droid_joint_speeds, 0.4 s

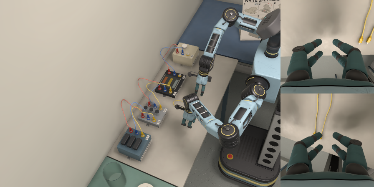R joints 108 3 -115 98 -79 49 -12, 396 112 108, 7 27 -96, 22 -95 -24, 25, tips 19 -21 131, 19 21 131, -19 21 131, -19 -21 131. L joints 115 87 -127 126 -98 78 -53, 373 342 94, 5 0 -100, -5 -100 0, 25, tips 18 21 131, 19 -21 131, -19 -21 131, -19 21 131. Torso joints 683. Base. Camera 1 1263 1615, 38 -51 -77, -88 -45 -13

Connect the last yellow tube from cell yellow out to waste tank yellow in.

[-0.29, -0.71, -0.05, -0.92, 0.23, 0.54, 0.37, 0.77, 0.000, 0.000, 0.000, 0.000, 0.000, 0.000, 0.000, 0.000, 0.000, 0.000, 0.000, 0.000, 0.00, -0.01, 0.00, 0.00, 0.00, 0.00, 0.01, 0.78, 0.000, 0.000, 0.000, 0.000, 0.000, 0.000, 0.000, 0.000, 0.000, 0.000, 0.000, 0.000, 0.000, 0.000, 0.000, 0.000]
